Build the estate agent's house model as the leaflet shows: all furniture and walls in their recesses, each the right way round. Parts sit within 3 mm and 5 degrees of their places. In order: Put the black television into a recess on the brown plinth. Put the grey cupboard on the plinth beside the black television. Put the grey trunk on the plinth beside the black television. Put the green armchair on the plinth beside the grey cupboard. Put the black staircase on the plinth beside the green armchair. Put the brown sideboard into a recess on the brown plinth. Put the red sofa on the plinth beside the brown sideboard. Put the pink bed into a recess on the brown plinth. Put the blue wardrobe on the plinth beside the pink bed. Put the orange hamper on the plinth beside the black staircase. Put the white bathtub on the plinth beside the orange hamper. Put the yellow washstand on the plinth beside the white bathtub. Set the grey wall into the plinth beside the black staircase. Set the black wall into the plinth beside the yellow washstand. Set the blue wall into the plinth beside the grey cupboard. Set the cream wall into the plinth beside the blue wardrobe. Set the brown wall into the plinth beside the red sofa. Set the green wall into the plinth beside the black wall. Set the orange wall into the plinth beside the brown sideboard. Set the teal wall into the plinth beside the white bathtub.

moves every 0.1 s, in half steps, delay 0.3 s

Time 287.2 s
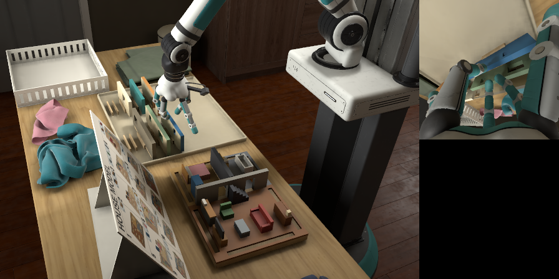C537 R477688543491598519409500458024t500480647i612464630m511516646r488516646l387463629e547549545

R501506502
hold
hold
Ri502499498
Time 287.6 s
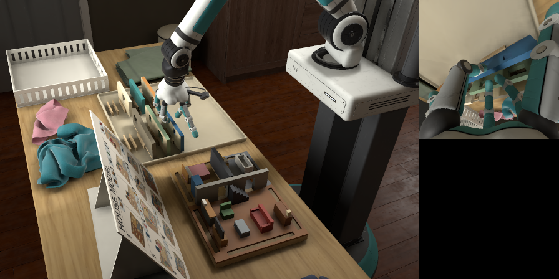C537 R477691543491598519409500458024t500480647i611464631m511516646r488516646l387463629e546550545

Ri502499498
hold
R500502500i504499496
R500506500
R503514500i503499498
R503520500
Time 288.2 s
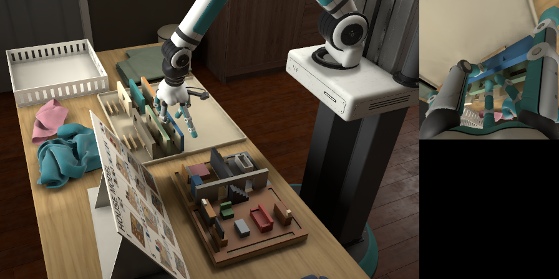C537 R477692543491598519409500458024t500480647i608465633m511516646r488516646l387463629e545551545

R501516502i504499496
R501508502i503499497
R501502502
hold
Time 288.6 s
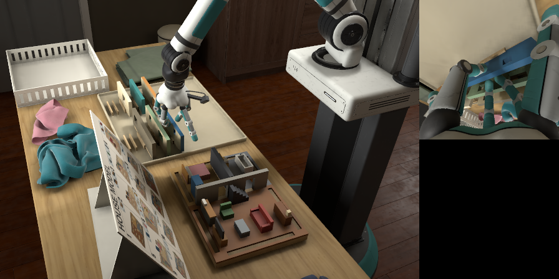C537 R477695543491598519409500458024t500480647i611464631m511516646r488516646l387463629e543553544

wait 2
Rt500504500m499498500r502498500
Rt500505500m498496500r503497500
Rt500505500r503496500
Rt500505500m497496500r503496500
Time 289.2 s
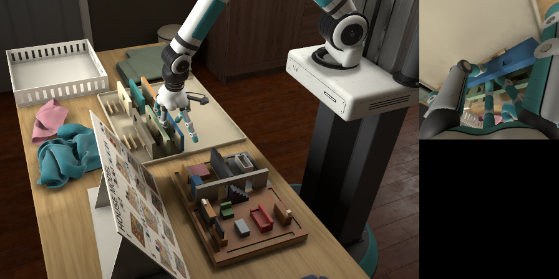C537 R477696543491598519409500458023t500481647i613464629m511516646r488516646l387463629e543553544

Rt500505500m497496500r503496500
Rt500506500m497496500r503496500
Rt500503498m498498498r501498498
Rt500509494i496501503m495493495r504493495l503501503
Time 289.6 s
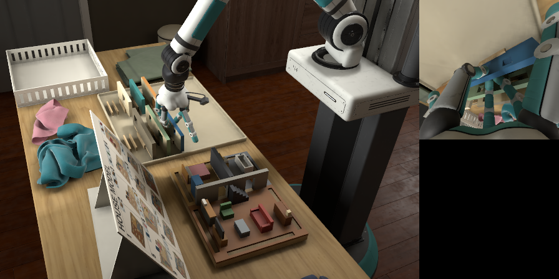C537 R477696543491598519409500458013t500486647i613464629m509512647r491512647l387463629e543553544

Rt500515490i494502505m493489492r507489492l506502505
Rt500517489i494502505m493488492r508488492l506502505
R501494502t500516490i494502505m493488492l506502505
R501486502i494502505l506502505
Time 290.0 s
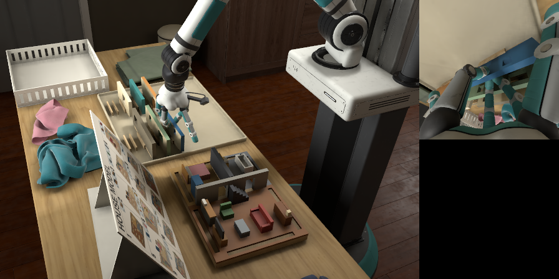C537 R477696543491598519409500458010t500488647i609465632m507511646r493511646l390464632e543553544

R501466502i494502504r506488492l506502505
R503440500i494502504l506502504
R505422493i494502504l505502504
R506414482i493502504m494488492r506488493l504501503
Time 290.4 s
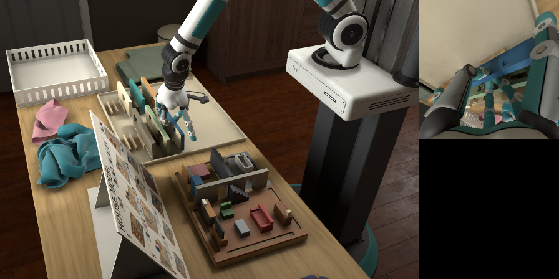C537 R477692543491598519409500458009t500488646i603467637m507511646r493511646l397466638e545551545

R510420461i493502504l504501502
R516438436i493502504l499500500
R522460414
R527480395i496501502l502501501
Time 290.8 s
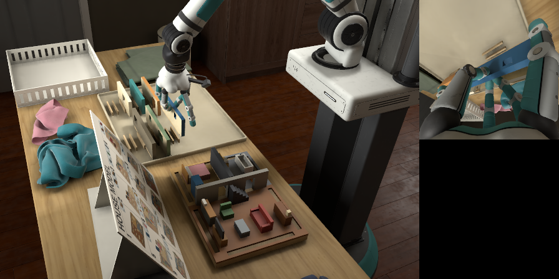C537 R479675539491598519409499458009t500488646i595469642m507511646r493511646l403468642e556543545

R530494385500502500500
R533500383
R531500381l503501501
R530498383
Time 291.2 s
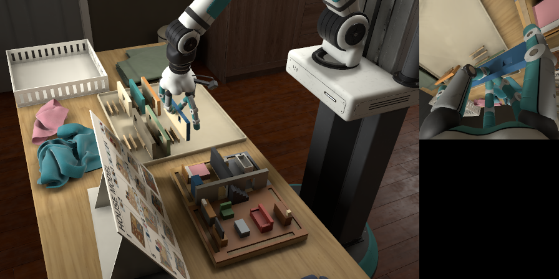C537 R484670516491598519409500458009t500488646i590471645m507511646r493511646l404469642e560542537

R531498384499502498500m495487492l503501501
R531498384l504501502
R530498383498502501500
R530498383
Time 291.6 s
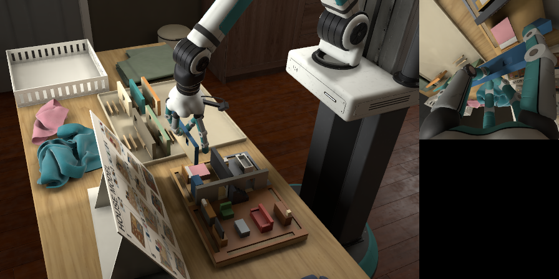C537 R491670490491598520409500459009t500488646i589471645m507511646r493511646l408470643e561545525

R531498384
R531498384499502498500
R530498390r505488492
R528500399
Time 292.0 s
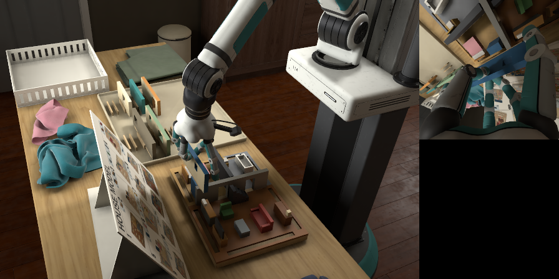C537 R499670460491598520408500460009t500488646i589471645m507510646r493511646l411471645e562552513

R523508419
R514520443
R508536468
R505552486
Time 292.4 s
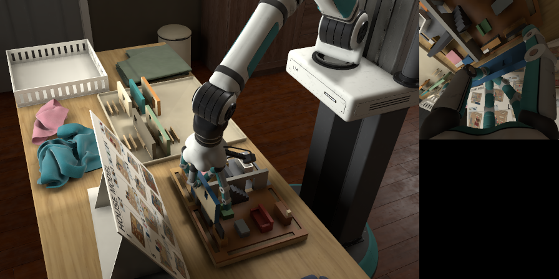C537 R504671441492598520408500461009t500488646i589471645m507510646r493511646l411471645e563561501

R502558499m495487493r504487493
R500552503498500501500
R500538503
R501520502
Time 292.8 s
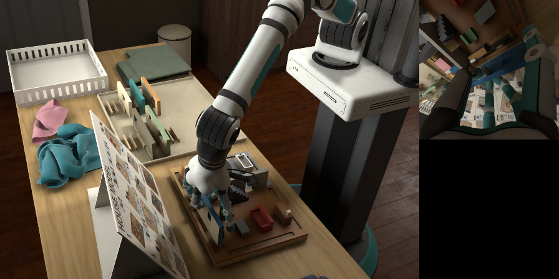C537 R505682436492598520408500461009t500488646i589471645m507510646r493511646l411471645e561569496

R502508503
hold
hold
hold
